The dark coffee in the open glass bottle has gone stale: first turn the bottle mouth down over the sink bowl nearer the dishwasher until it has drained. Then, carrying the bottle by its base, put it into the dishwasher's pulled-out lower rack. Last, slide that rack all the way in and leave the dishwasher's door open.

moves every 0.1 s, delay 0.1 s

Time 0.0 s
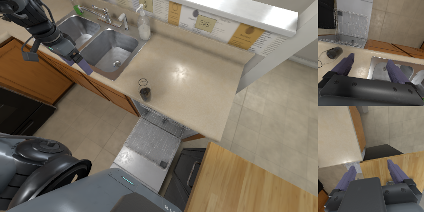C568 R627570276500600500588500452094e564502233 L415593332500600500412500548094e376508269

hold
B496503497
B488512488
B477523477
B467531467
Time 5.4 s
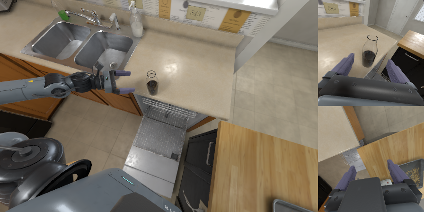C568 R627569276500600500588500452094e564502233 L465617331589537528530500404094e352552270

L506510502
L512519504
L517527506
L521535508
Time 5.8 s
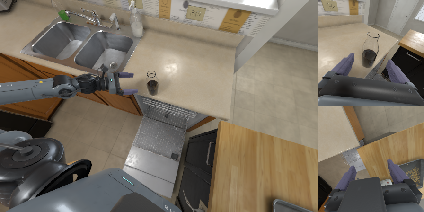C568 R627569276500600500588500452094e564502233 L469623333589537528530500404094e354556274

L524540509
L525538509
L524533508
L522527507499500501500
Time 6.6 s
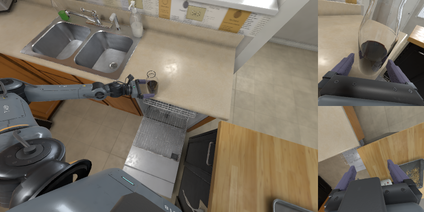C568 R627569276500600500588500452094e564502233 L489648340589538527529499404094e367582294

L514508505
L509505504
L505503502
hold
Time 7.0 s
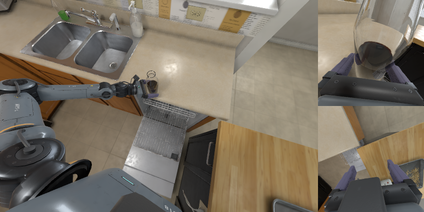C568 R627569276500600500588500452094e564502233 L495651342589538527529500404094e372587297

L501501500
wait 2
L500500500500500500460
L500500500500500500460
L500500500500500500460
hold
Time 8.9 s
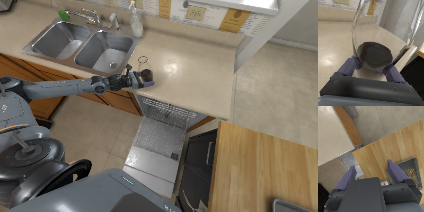C568 R638558260508599511584499446094e561495224 L486639356584534542547493412077e367581295

R521479471504503497500 L469488553495480494500
R519480473504503498500 L469489552495481494500
R516483476503503498500e509493479 L468489552495481494500
R512488483502502499500e506495484 L467489552494480494500e505498506
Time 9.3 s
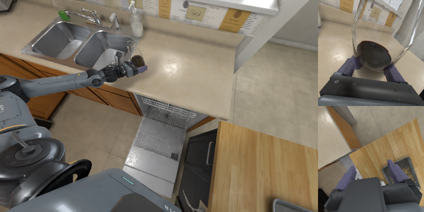C568 R647548247513598517582500442094e565492216 L472634379572531562569480430077e367580295

R507493490501501499500e504497491 L467489551495480494500
Re501499497 L468489552495480494500
R501499500 L468490550495481494500
L469490546494482492500
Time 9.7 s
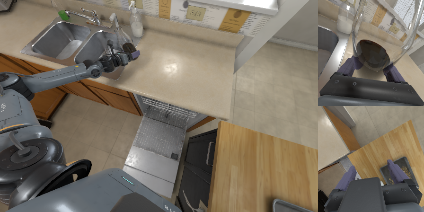C568 R651545242514597519580500440094e567491211 L457630402553531579584467456077e370580298

L472492540494485489500
L478495531494489484500
L483498521493493478500
L488501513493497473500
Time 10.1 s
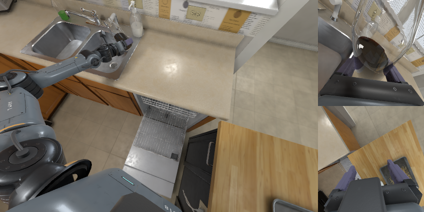C568 R651544242515597519580499440094e567491211 L445627420541531586583448480077e374583301

L491502508494499471500
L493501505494499471500
R500500500 L494500504494500471500
L496500503495500473500
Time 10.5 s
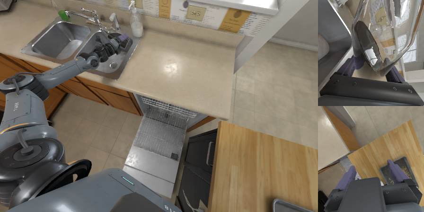C568 R651544242515597519580499440094e567491211 L441628424550520584552415490077e376588301

L497499502495500474500
L498496502495500474500
L496494502495500475500e506512499
L493491502495499476500e505510499
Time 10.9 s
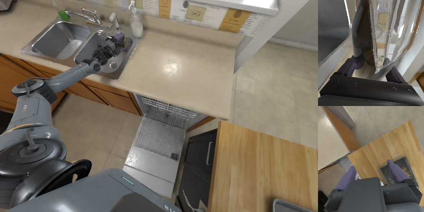C568 R651544242515597519580499440094e567491211 L440628425556505583512401498077e378595301

L490488503495499476500e504510498
L489486503495500475500e504511498
L486484503495500475500
L482483505495500476500
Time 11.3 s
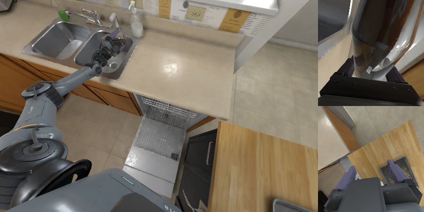C568 R651545242515597518580499440094e567491211 L436624426554490583473404507077e381600300

L479484505496500476500
L475484506496499475500
L472485506495499475500
L469485507495500475500
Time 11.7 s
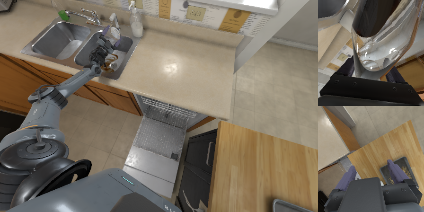C568 R651545242515597519580499440094e567491211 L426617428547476585438423513077e382604298

L467486507495500475500
L465486508495500475500
L464488508494500475500
L467489507495500478500
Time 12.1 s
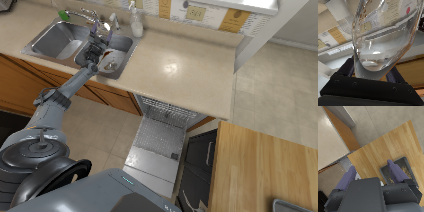C568 R651545242515597519580499440094e567491211 L412610431536467587413454519077e384608297

L472491506496499482500
L480494505497499486500
L488496503499500492500
L494497502500500496500
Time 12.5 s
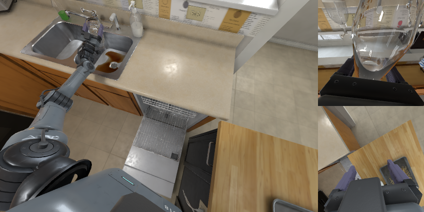C568 R651545242515597519580499440094e567491211 L399607433526464590404483520077e385609297

hold
hold
hold
hold
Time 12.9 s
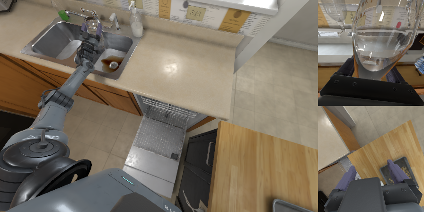C568 R651545242515597519580499440094e567491211 L398606434524463590403486521077e386609297

hold
hold
R500500501
hold
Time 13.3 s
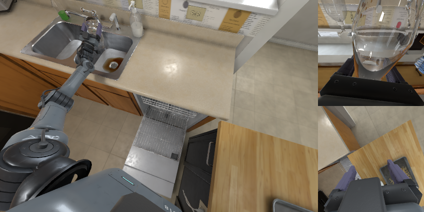C568 R651545242515597519580499440094e567491211 L398606434524463590403486521077e386609297

hold
hold
L507500499501500505500
L515502496502500511500
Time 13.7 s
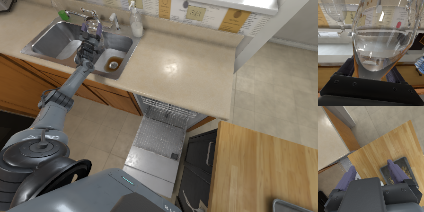C568 R651545242515597519580499440094e567491211 L398606434524463590403486521077e386609297

L526506492504500519500
L537509489506500527500e492492500
L546512487507500533500e490488501
L549513486508500537500
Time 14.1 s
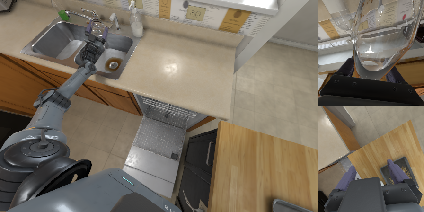C568 R651545242515597519580499440094e567491211 L409609430534466588411458518077e383607297

L548516484508501539500
L544518483508501539500
L538519484508500539500
L534521483508501539500
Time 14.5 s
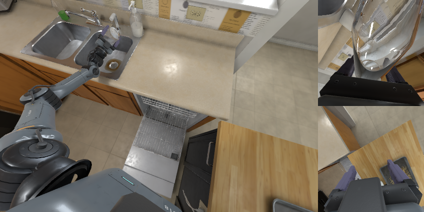C568 R651545242515597519580499440094e567491211 L430617423550481584450414510077e377600296

L527519479508501539500
L519517473509502539500
R500500500 L510513467509503539500
L503511462510503539500
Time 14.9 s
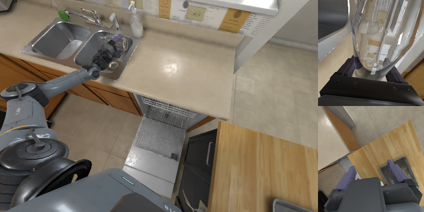C568 R651545242515597519580499440094e567491211 L442625413556502583508400498077e371591295

L499509458510504539500
L497508456510505538500
L495507455510505537500
L495508452510504536500
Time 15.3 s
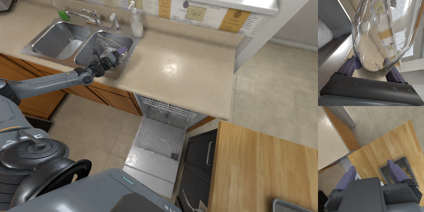C568 R651545242515597519580499440094e567491211 L442630395553523582562424482077e362576289

L496509448511504534500
L497509446511505532500
L497508450510505529500
L497507457509504524500
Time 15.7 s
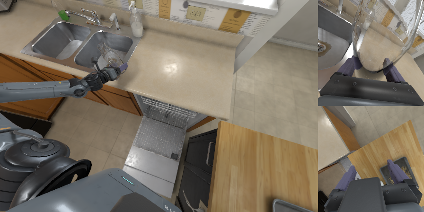C568 R651545242515597519580499440094e567491211 L440634372542535584590470468076e358563284

L497505469507503517500
L499502482504502510500
L500500493502501505500
hold
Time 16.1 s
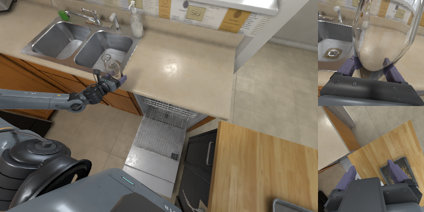C568 R651545242515597519580499440094e567491211 L439637357536538585592499462076e357561282

hold
hold
hold
hold
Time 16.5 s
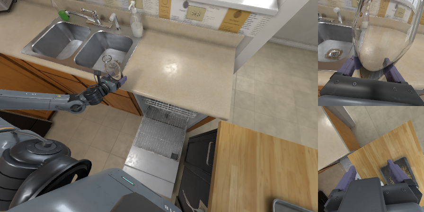C568 R651545242515597519580499440094e567491211 L439637356536538586592501461076e357561282

B498498494
B493495484
B486491472
B481488461
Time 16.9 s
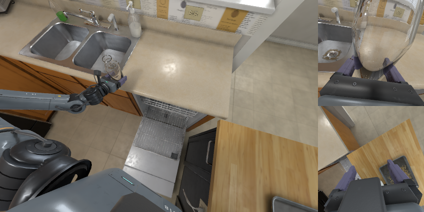C568 R651545242515597519580499440094e567491211 L439636357536537586592501461076e357561282

L500500498 B476486452
B472484443
B468482436
B466480431
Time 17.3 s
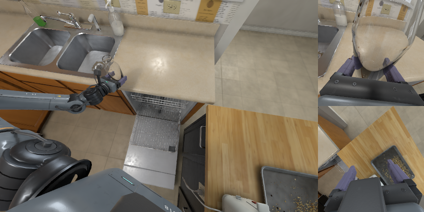C568 R651545242515597519580499440094e567491211 L439637356536537586592501461076e357561282

B464479427
B463479425
B462479424
B463480426
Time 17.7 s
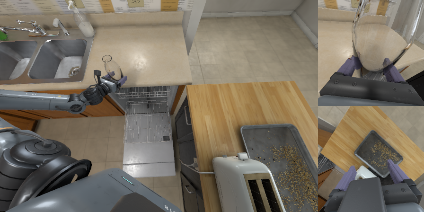C568 R651545242515597519580499440094e567491211 L439637356536538586592501461076e357561282

B465481429
B467482434
B471483440
B475485448
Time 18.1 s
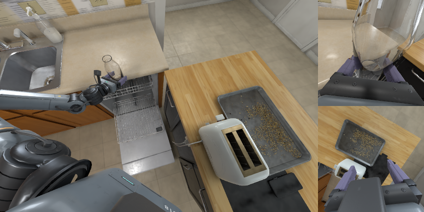C568 R651545242515597519580499441094e567491211 L439637356536538586592501461076e357561282

B479487457
B484490468
B490494479
B496497490
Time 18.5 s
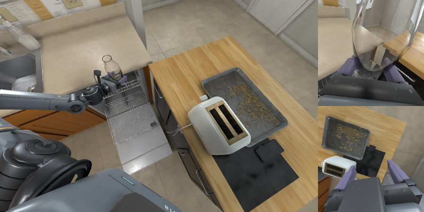C568 R651545242515597519580499441094e567491211 L439637356536538586592501461076e357561283

hold
hold
hold
hold
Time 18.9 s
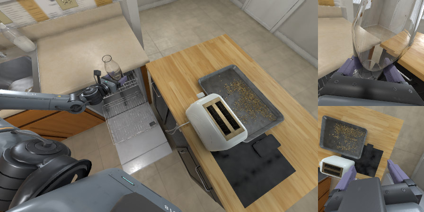C568 R651545242515597519580499441094e567491211 L439637356536538586592501461076e357561282

hold
hold
R500501500 L500500500
R500503500 L500502500
